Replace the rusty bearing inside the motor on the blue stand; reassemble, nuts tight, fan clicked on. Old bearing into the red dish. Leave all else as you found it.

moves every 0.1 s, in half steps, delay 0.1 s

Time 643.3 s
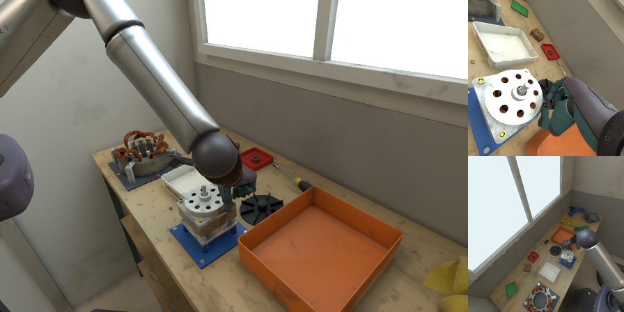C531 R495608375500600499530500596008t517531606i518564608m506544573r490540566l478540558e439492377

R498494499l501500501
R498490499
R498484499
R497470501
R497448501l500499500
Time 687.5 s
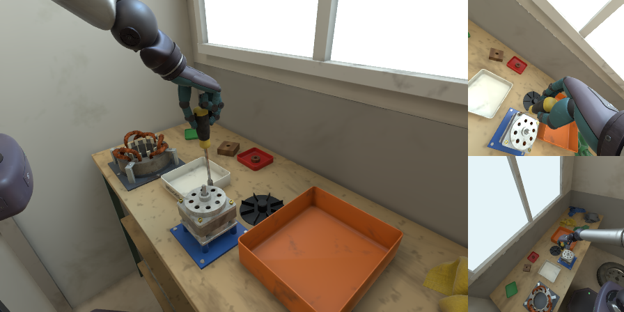C531 R479559392499600500584501555023t515526624i524563625m507565625r490542556l478542551e395453348

R498500499500568500500e464492578
R498498499501568498500
R498498499499568497500e473500573
R500498500498568499500t503519494r500501500
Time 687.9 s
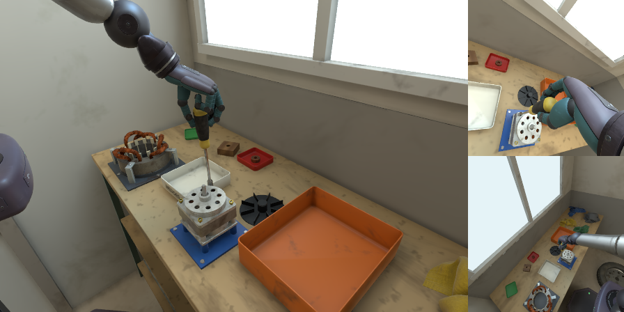C531 R479559392499600500597501522023t515526624i524563625m507565625r490542556l478542551e389452359

R501498498498570499500
R501498498498586499500
R501498498498606499500
R501498498499628497500
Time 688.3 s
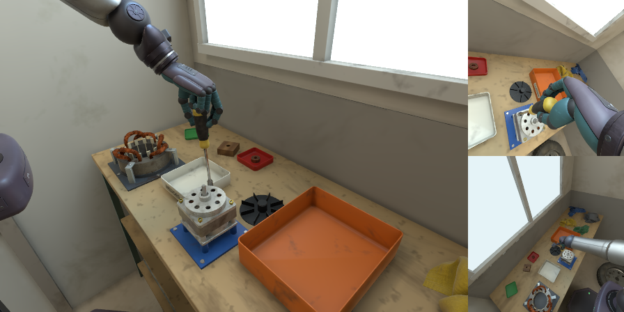C531 R479559392499600500599501484023t515526624i524563625m507565625r490543556l478542551e386452370

R501498498499646497500
R501498498499656497500
R498498499498662499500
R497498501497664501500
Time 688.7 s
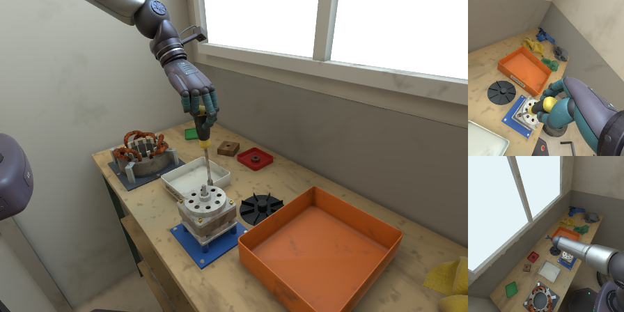C531 R480559392500600501563500422023t516526624i524563625m507565625r490543556l478542551e388458386

R495498502499664502500e595588581
R495500502499652502500
R496500500501632503500
R496500500501598503500
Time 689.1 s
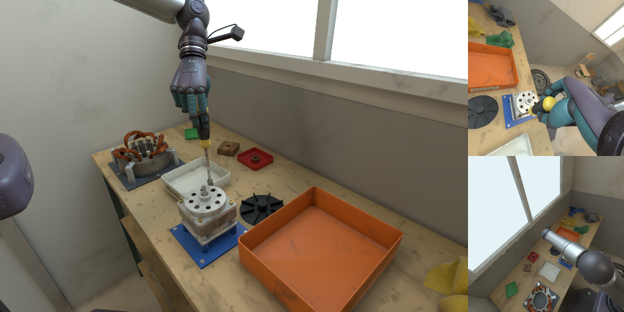C531 R479559392501600499485500401023t516526624i524563625m507565625r490543556l478542551e400470399

R498500499501560503500
hold
hold
hold
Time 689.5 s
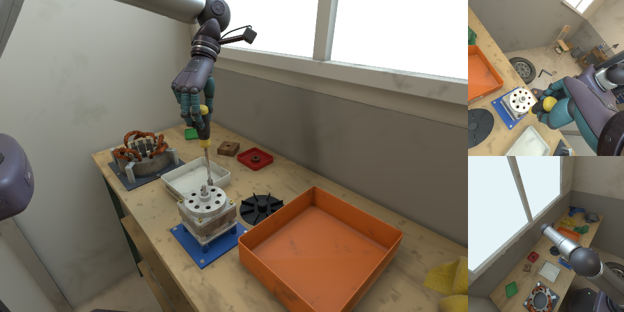C531 R479559392500600499453499412023t516526624i524563625m507565625r490543556l478542551e408476402

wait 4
R499500497
hold
hold
Rt500510498i499496499m500495498
Rt499500500i500499500m500499500
Rt500498500i500502500m500502500
Rt500496500i500504500m500504500
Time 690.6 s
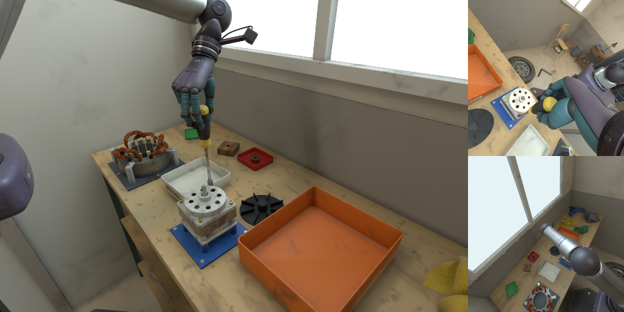C531 R479559392500600500453500412025t515525625i524564626m507566626r490543556l478542551e409477402

Rt500491500i500513500m500511500r500499502l500499501
Rt500491500r500497503l501497503
Rt500496500i500508500r500498506l500499504
Rl500499503
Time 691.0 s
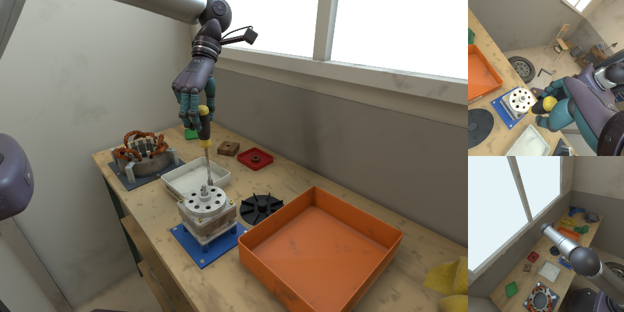C531 R479559392500600500453499412045t515516624i524576626m507576626r490541558l478540553e409477402

Rr500500503l500501504
Rm500499500r500500502l501499504
R499498497503486499500r500500502l501499504
R498496495507462499500r500500502
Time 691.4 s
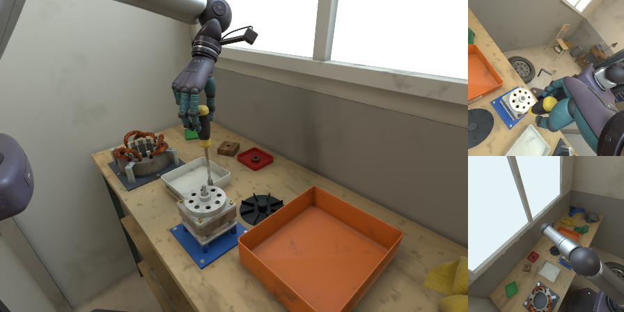C531 R479559392500600500453499412045t515517624i524577626m507577626r490540563l478540558e409477402

R498496495512426499500r500500502
R498494495513388500500r500500502
R500494496515360500500
R501498498514344502500
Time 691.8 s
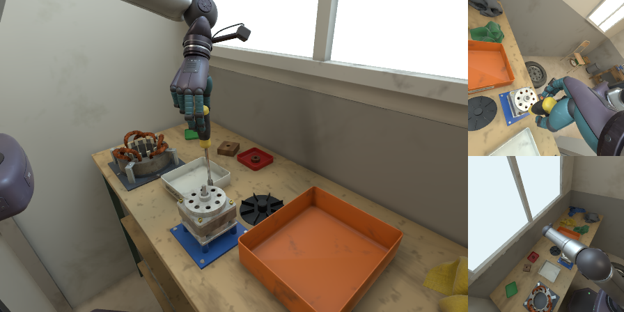C531 R479559392499600505489505401044t515517624i524577626m507576626r490540565l479539559e403471399

R501500498513336506500
R503500499512334508500
R502500501508338510500
R502498501507346510500
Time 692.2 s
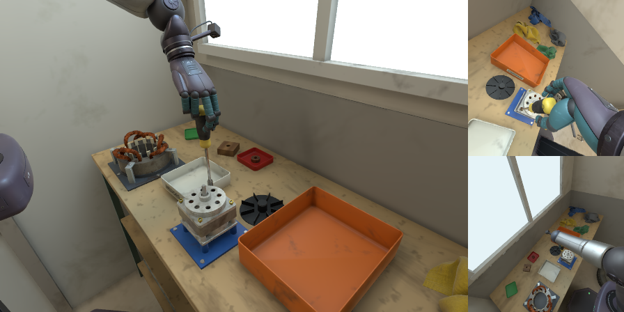C531 R479559392489599508565514425044t515517624i524577626m507576626r490540566l479539559e393459386

R502498501505354509500
R502496501503362508500
R502496501500368509500
R502496501499370508500
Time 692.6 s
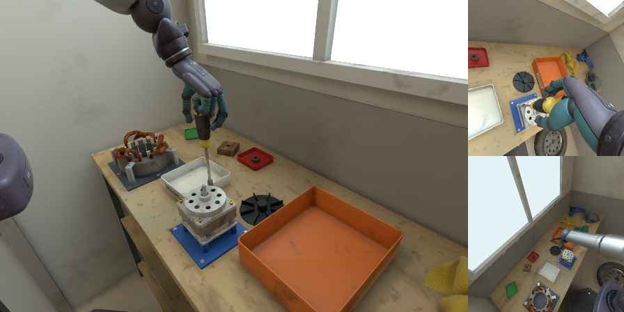C531 R479559392480598499598520491044t515517624i524577626m507576626r490540566l479539559e392454371

R501496503496368509500
R501496503496362509500
R498498504494354508500
R494498504492344507500e566526431
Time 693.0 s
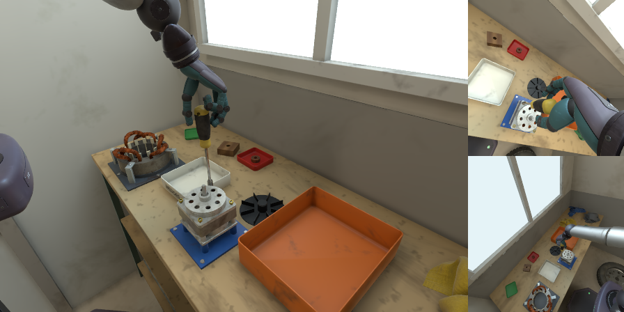C531 R479559392481596481580526554044t515517624i524577626m507576626r490540566l479539559e397454361

R492498503491338505500
R490498502489336504500
R489498499488334501500
R488498497488334497500
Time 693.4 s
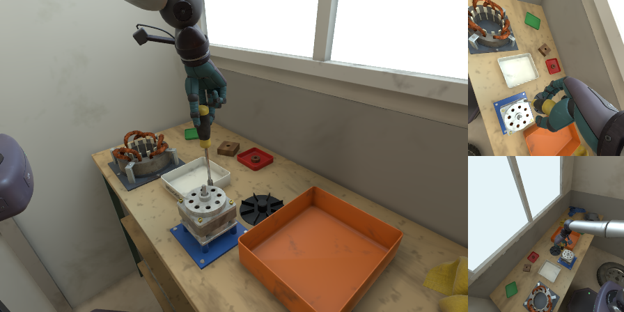C531 R479559392500594467514533594044t515517624i524577626m507576626r490540566l479539559e407458351

R489500495489334495500
R490500493489334491500
R491504491492334490500
R492506490492340488500
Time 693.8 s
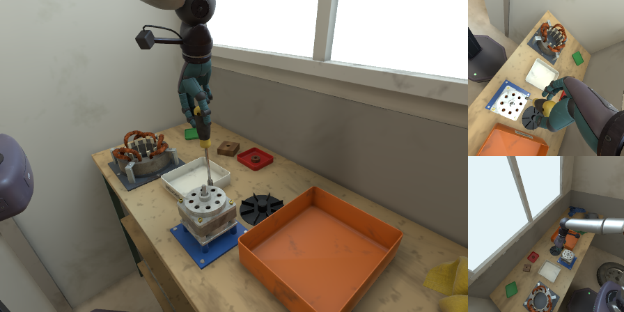C531 R479559392530592475440539570044t515517624i524577626m507576626r490540566l479539559e414462348

R493508490495358487500
R493508490497386488500
R496506494500426491500
R497502497500460496500
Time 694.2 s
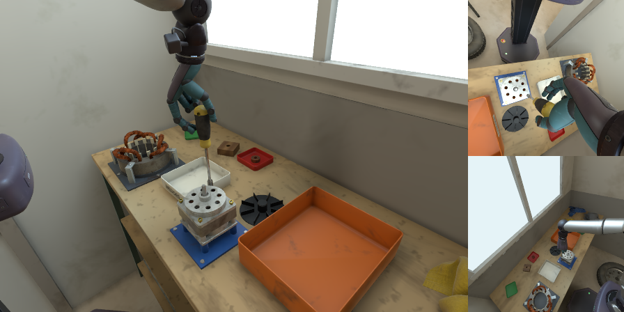C531 R479560392545589498412545518044t515517624i524577626m507576626r490540566l479539559e416464345

hold
hold
hold
hold
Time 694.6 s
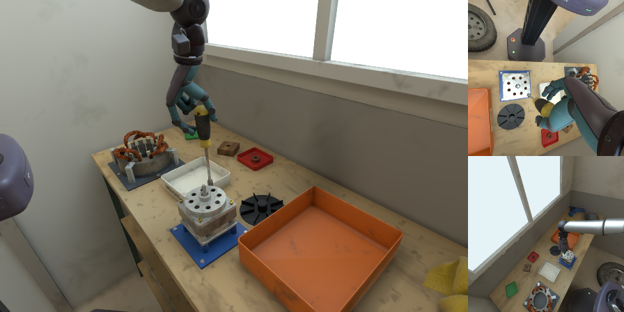C531 R479561392547588506411546502044t515517624i524577626m507576626r490540566l479539559e416464344

Rt500505500i500494500m500494500
hold
Rt500505500i500494500m500494500
Rt500504500i500494500m500494500
Rt500501500i500499500m500498499
Rt500509498i499496499m499495498r500500499l500500499
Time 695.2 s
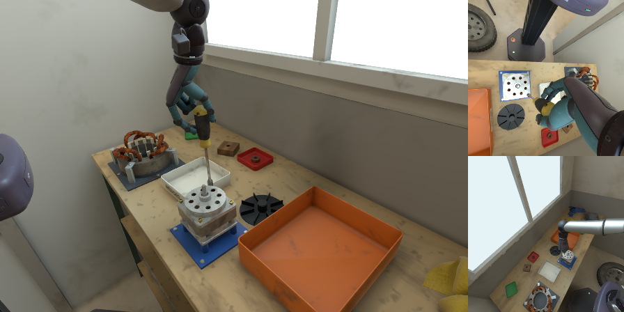C531 R479561392546588506411546502035t516521625i524571626m507571626r490540566l479539559e416464344

Rt501516496i499493498m499493497r500500497l500500497
Rt501519495i499491497m499490496l501500497
Rt501517496r500500497
Rt501517496i499490498m500488496r500500497l501501498
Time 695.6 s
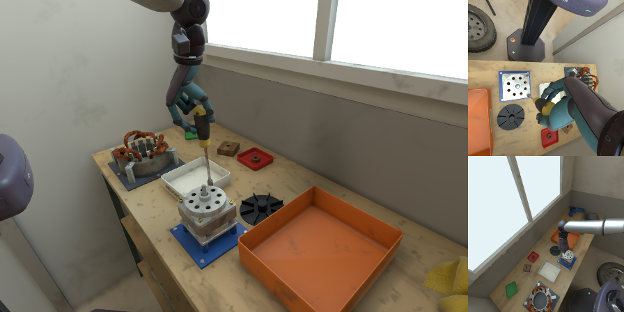C531 R478561392546589506411546502032t516523624i524570625m506571626r490540563l479539557e416464344

R498498499499506497500l500500498
R497498501499528497500r500500497l500500498
R498498504499558497500r500500497l500500498
R501500507501598498500
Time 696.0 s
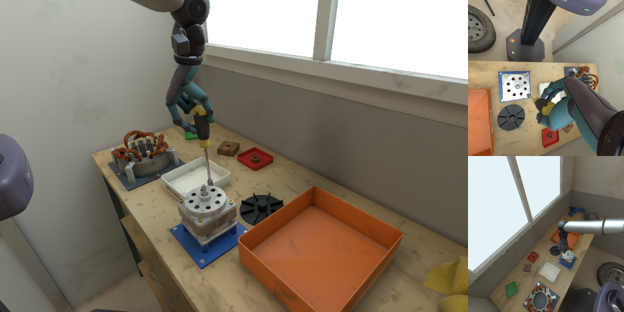C531 R478561392546589504411546505032t516524624i524570625m506571626r490540560l479539555e416464345

R502500510501628498500r500501498l500501498
R504500511499650497500
R507498510499660497500
R509498509499664497500r499501499l500501499
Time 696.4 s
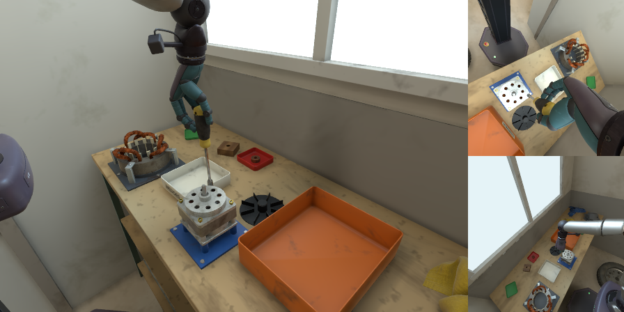C531 R479561392541589479428546552032t516523624i524569625m506571626r491541558l479540552e414463348

R511498505499664497500
R513500501499664497500
R512500497499664497500r500501499l500501499
R513500495498664499500
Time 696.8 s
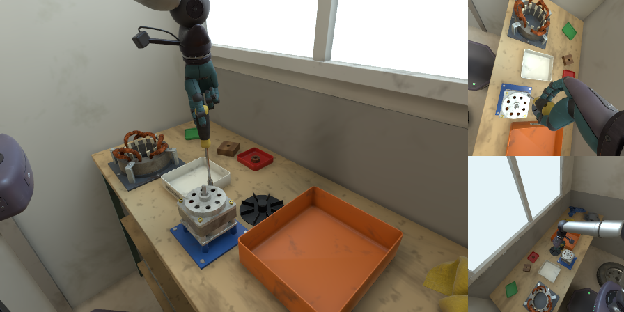C531 R479561393511589455491546588032t516523624i524570625m506571626r490541557l478541551e411461355

R512500492498666499500
R511498490496666500500
R508498486496666500500
R505498485497664501500
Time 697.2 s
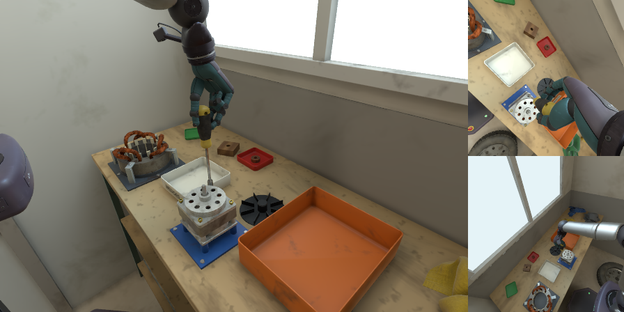C531 R480561393477589460553546571032t516523624i524569625m506571626r490542556l478542551e408459362

R501500483497664501500
R499500484499664502500
R496500485499666502500
R493500486499666502500
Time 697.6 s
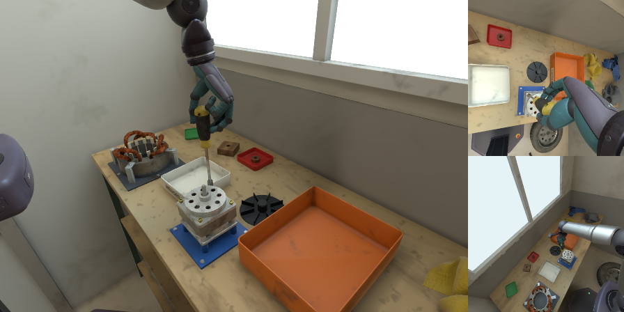C531 R480561392454589495589546497032t516523624i524570625m507571626r490542556l478542551e405459369

R491500487498666504500
R488500488498664504500e498508534
R487498490501664503500
R485498493501664503500
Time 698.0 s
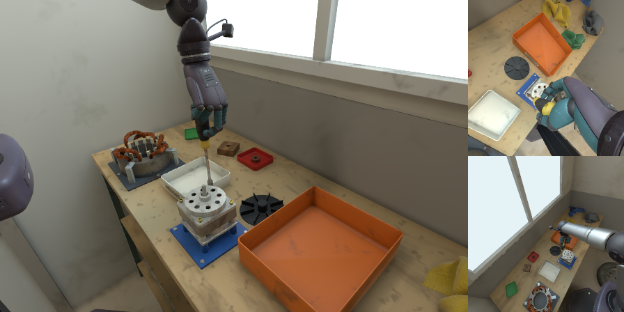C531 R480561391463588528563546437032t516523624i524569625m507571626r490542556l478542551e403460376

R485498495502666501500
R485500500502666501500
R487500500502660501500
R488498503502640501500
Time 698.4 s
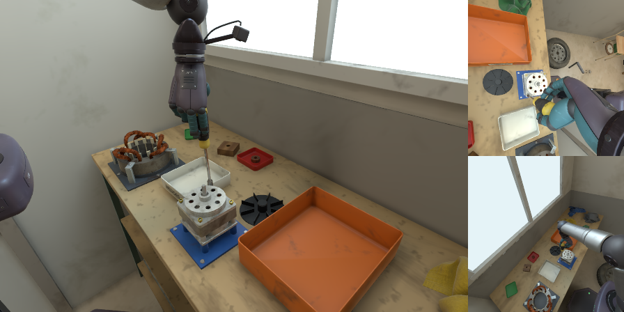C531 R479561391502588547484546413032t516523624i524569625m507571626r490542556l478542551e402461380

R490498502502614501500
R493498501502574501500
R496498500503542499500
hold
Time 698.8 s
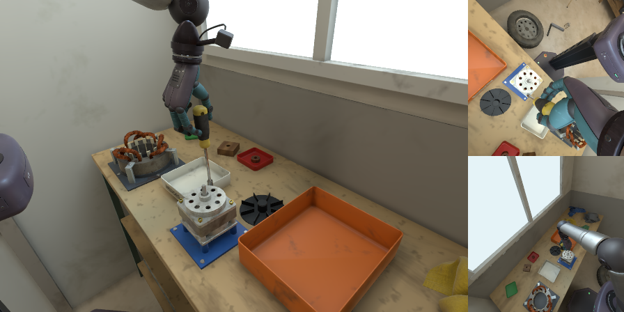C531 R479561391529589536434546440032t515524624i524569625m507571626r490542556l478542551e402462384

hold
hold
hold
Rt501512498i499493499m500491498r500501500
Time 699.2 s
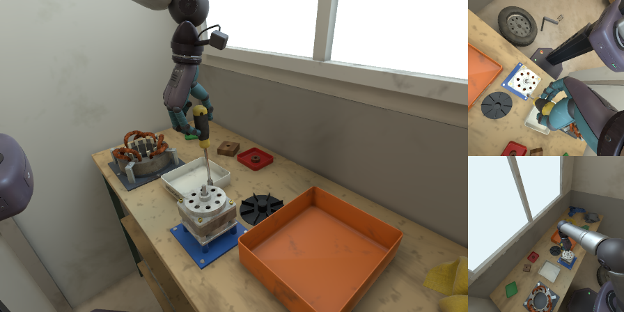C531 R479561391532588534430546446032t515523624i524570625m507571626r490542556l478542551e402462384

Rt500503499i500498499m500497499r500501500
Rt500499500i500501500m500501500r500499500
R499500497t500497500i500503500m500504500r500499500
Rt500496500i500505500m500505500
Rm500504500
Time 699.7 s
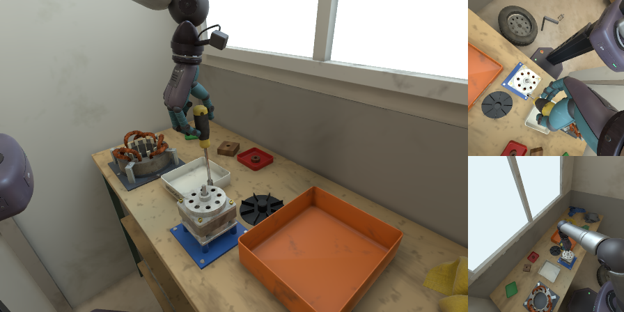C531 R479561392533588534430547446037t515521624i524572626m507573626r490542556l478542551e401462384

Rt500498500i500504500m500503500r500500502l500499501
Rt500499500m500501500r500500504l500498504
R499498497500494500500t500499500i499501500r500499503l501497504
R502496496500472500500r500499506l501499505
